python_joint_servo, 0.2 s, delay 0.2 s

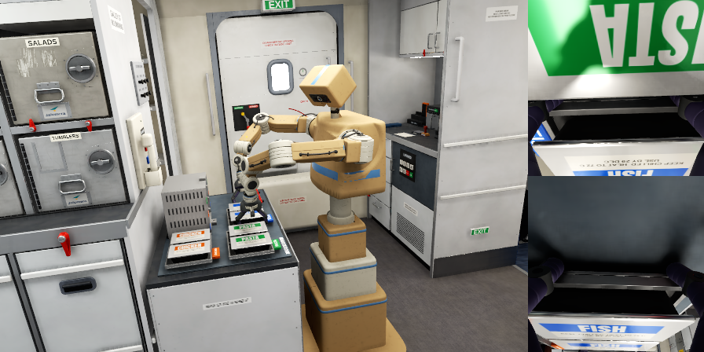R joints 98 36 -123 92 -38 19 -29, 428 -186 28, 0 45 -89, -100 1 0, 90, tips 0 -54 146, 0 53 147. L joints 97 7 -115 79 -52 14 -14, 430 54 29, 0 -25 -97, 100 0 0, 90, tips 0 54 146, 0 -53 146. Torso joints 517. Base. Camera 560 1518 713, -13 -95 -30, -98 16 -8
right.servo_j([1.716, 0.634, -2.146, 1.604, -0.659, 0.337, -0.508])
right.gripper.move(0.090)
right.move_thumb(0.000, -0.054, 0.146)
right.move_index(0.000, 0.053, 0.147)
left.servo_j([1.688, 0.117, -2.012, 1.382, -0.915, 0.236, -0.245])
left.gripper.move(0.090)
left.move_thumb(0.000, 0.054, 0.146)
left.move_index(0.000, -0.053, 0.146)
torso.move(0.517)
base.move(0.000, 0.000, 0.000)

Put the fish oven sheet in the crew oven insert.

right.servo_j([1.747, 0.652, -2.121, 1.616, -0.661, 0.365, -0.505])
right.move_thumb(0.000, -0.053, 0.147)
right.move_index(0.000, 0.054, 0.147)
left.servo_j([1.711, 0.163, -1.971, 1.415, -0.891, 0.246, -0.249])
left.move_thumb(0.000, 0.053, 0.147)
left.move_index(0.000, -0.053, 0.147)
